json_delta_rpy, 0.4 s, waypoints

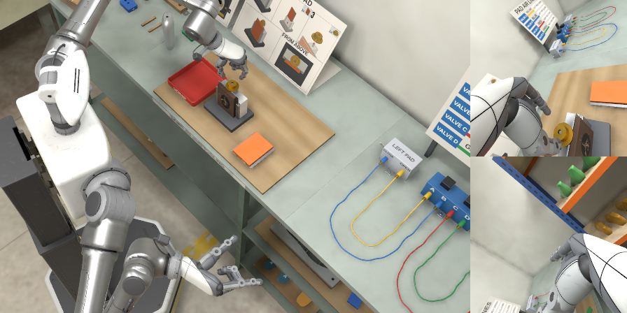R 262 -568 440, 100 -4 -9, -5 -99 -9, 71, tips 9 -10 133, 16 108 136, 7 47 81, -11 43 71. L 610 80 209, 1 0 -100, -82 57 0, 28, tips 13 -19 134, 16 -80 135, 7 -47 81, -11 -43 72. Base. Camera -17 -951 1677, 28 44 -85, 86 -51 2

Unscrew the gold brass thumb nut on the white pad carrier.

{"right": {"position": {"x": 0.1, "y": 0.0, "z": -0.1}, "rotation": {"roll": -0.1, "pitch": -0.1, "yaw": 0.0}, "thumb": {"thumb_x": 0.0, "thumb_y": 0.2, "thumb_z": 0.1}, "index": {"index_x": -0.1, "index_y": 4.6, "index_z": -1.8}, "middle": {"middle_x": 0.0, "middle_y": 0.0, "middle_z": -0.1}, "ring": {"ring_x": -0.4, "ring_y": -0.3, "ring_z": -0.6}}, "left": {"position": {"x": 2.1, "y": 2.6, "z": -14.9}, "rotation": {"roll": 0.0, "pitch": 0.1, "yaw": 0.5}, "grip": 0.25, "thumb": {"thumb_x": 0.2, "thumb_y": -2.4, "thumb_z": -0.1}, "index": {"index_x": 0.0, "index_y": 1.1, "index_z": 0.2}, "middle": {"middle_x": -0.2, "middle_y": -0.3, "middle_z": -0.5}, "ring": {"ring_x": 0.5, "ring_y": 0.0, "ring_z": 0.0}}}
